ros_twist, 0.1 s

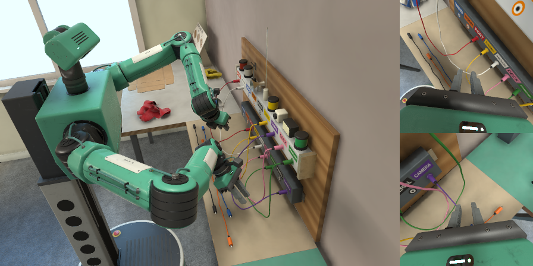R 559 -293 123, 47 -33 -82, -57 -82 0, 24. L 563 36 206, 40 40 -82, 71 -70 0, 20. Base. Camera 375 -1021 913, 7 83 -56, 98 -15 -10

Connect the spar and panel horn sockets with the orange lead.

right_twist: {linear: {x: -0.094, y: -0.058, z: -0.021}, angular: {x: 0.04, y: -0.02, z: -0.69}}
right_gripper: {position: 0.024}
left_twist: {linear: {x: -0.069, y: 0.163, z: -0.128}, angular: {x: 0.01, y: 0.03, z: 0.64}}
left_gripper: {position: 0.020}
cmd_vel: {linear: {x: 0.000, y: 0.000}, angular: {z: 0.00}}
